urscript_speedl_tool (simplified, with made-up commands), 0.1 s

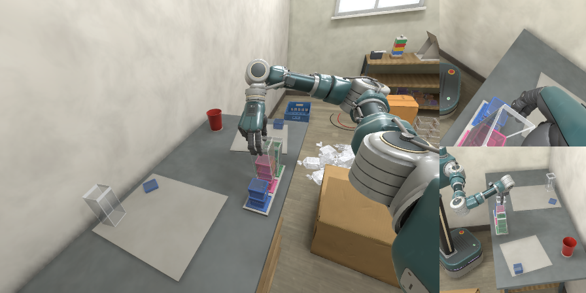R 85 377 543, 14 99 4, -45 10 -89, 57, tips 16 11 124, 24 83 125, 6 83 125, -11 43 56, -22 42 51. Base. Camera 577, -7 56 83, 99 13 0

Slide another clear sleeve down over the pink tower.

speedl(in_tool([-0.010, 0.007, 0.039, 0.00, 0.00, 0.00]), a=5)
rq_move(143)
set_thumb([0.000, 0.000, 0.000])
set_index([0.000, 0.000, 0.000])
set_middle([0.000, 0.000, 0.000])
set_ring([0.000, 0.000, 0.000])
set_little([0.000, 0.000, 0.000])
set_base([0.000, 0.000, 0.00])
